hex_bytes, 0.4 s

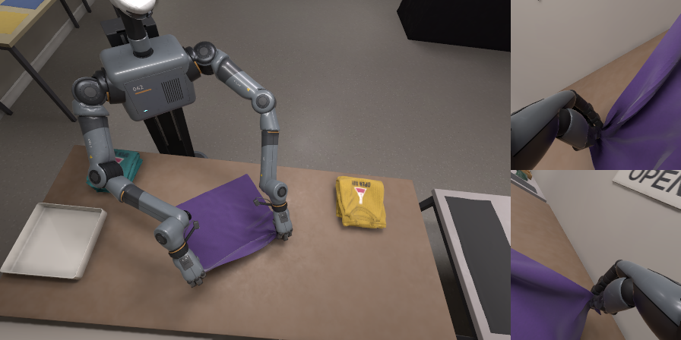R -129 962 95, 13 97 -19, 55 -23 -80, 0, tips 16 43 124, 24 53 126, 6 50 126, -13 48 121. L 178 1040 274, 3 99 -13, -36 13 92, 0, tips 16 -47 120, 24 -56 124, 6 -59 123, -13 -55 121. Base. Camera 1085, 6 87 49, 100 -7 0

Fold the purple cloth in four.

7E77C67908297EE81CFFF8008008008008008008008008008008008008048087418047FA7E1FFF8008008008008008008008117FC800800800800800800
